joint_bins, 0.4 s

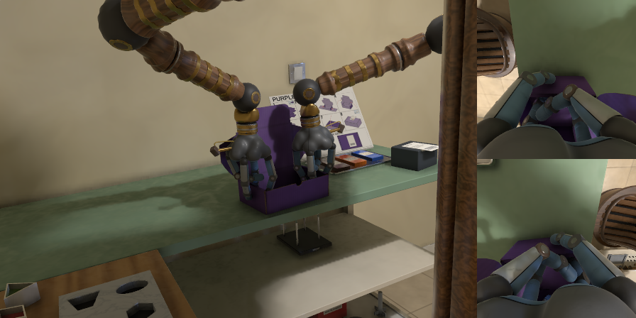R joints 35 74 -109 96 69 -78 -67, 651 -135 890, 0 -10 -100, -69 72 -7, 0, tips 0 33 118, 3 -8 176, 0 27 179, -24 5 182. L joints 28 85 -119 94 81 -65 -58, 657 103 899, 0 5 -100, 62 78 4, 0, tips 0 -34 122, 16 -1 179, -4 -40 182, -35 -8 182. Torso joints 464. Base. Camera -370 563 1299, 89 -38 -25, -41 -91 -9

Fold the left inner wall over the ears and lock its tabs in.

132 126 129 129 128 133 125 0 128 127 126 128 128 128 128 128 128 129 129 128 97 131 118 110 131 101 131 0 128 128 128 128 128 128 128 128 128 119 134 130 130 128 128 128
